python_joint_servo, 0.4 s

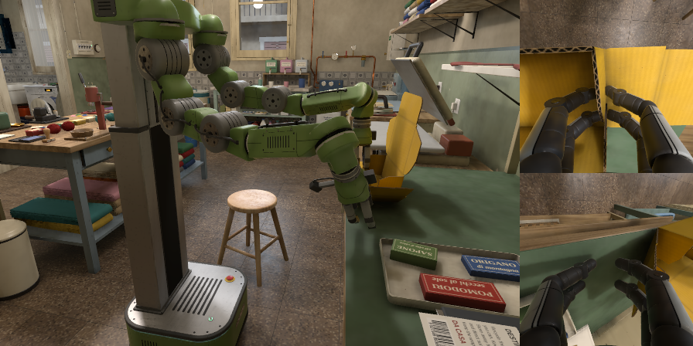R joints 29 25 46 31 78 -119 -72, 646 -334 871, 32 51 -80, -9 86 51, 25, tips 18 -21 147, 18 20 147, -18 20 146, -18 -42 147. L joints -12 39 34 28 42 -120 -36, 670 72 848, 6 -3 -100, -1 100 -3, 0, tips 19 3 145, 18 -10 139, -18 -7 139, -18 7 140. Torso joints 635. Base. Camera 558 -1094 1218, -20 92 -33, 98 21 0
right.servo_j([0.499, 0.441, 0.797, 0.535, 1.355, -2.083, -1.255])
right.gripper.move(0.025)
right.move_thumb(0.018, -0.021, 0.147)
right.move_index(0.018, 0.020, 0.147)
right.move_middle(-0.018, 0.020, 0.146)
right.move_ring(-0.018, -0.042, 0.147)
left.servo_j([-0.202, 0.688, 0.591, 0.485, 0.735, -2.101, -0.633])
left.gripper.move(0.000)
left.move_thumb(0.019, 0.003, 0.145)
left.move_index(0.018, -0.010, 0.139)
left.move_middle(-0.018, -0.007, 0.139)
left.move_ring(-0.018, 0.007, 0.140)
torso.move(0.635)
base.move(0.000, 0.000, 0.000)

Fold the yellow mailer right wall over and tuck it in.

right.servo_j([0.461, 0.954, 0.349, 0.271, 1.292, -2.007, -1.336])
right.gripper.move(0.026)
right.move_index(0.018, 0.021, 0.147)
right.move_ring(-0.018, -0.023, 0.147)
left.servo_j([-0.201, 0.691, 0.587, 0.482, 0.738, -2.100, -0.634])
left.move_thumb(0.019, -0.013, 0.135)
left.move_index(0.018, 0.005, 0.132)
left.move_middle(-0.018, 0.005, 0.132)
left.move_ring(-0.018, -0.005, 0.133)
